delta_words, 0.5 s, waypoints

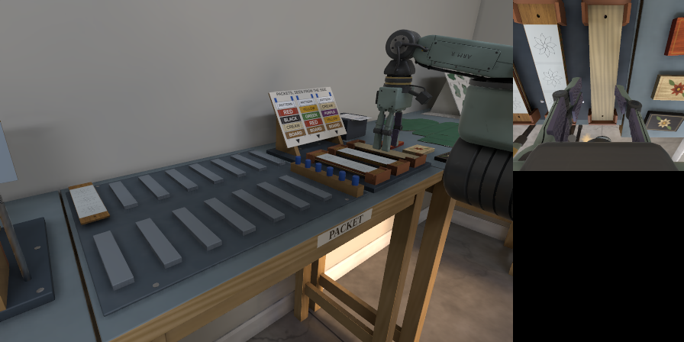R 364 214 772, 0 100 0, 80 0 60, 53. Base. Camera 260, 0 36 93, 100 1 0

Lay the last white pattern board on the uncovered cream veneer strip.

R left 174 up 21 near 66 tipaway 0 B500500500
